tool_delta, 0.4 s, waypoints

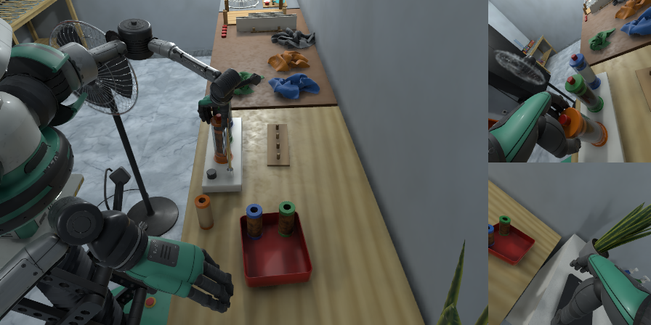R -111 502 269, 0 100 0, 100 0 0, 96, tips 15 -12 123, 21 106 124, 4 106 125, -13 107 122, -28 104 102. L -107 620 898, -1 100 0, 49 1 -87, 53, tips 12 -14 124, 19 -84 126, 2 -80 126, -13 -73 122, -28 -75 109. Base. Camera 806, -3 66 75, 100 4 0

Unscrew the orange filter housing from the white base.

R500500500t500500500 L502500500500500500518t502509500i501492500m502490499r500484500l500486500
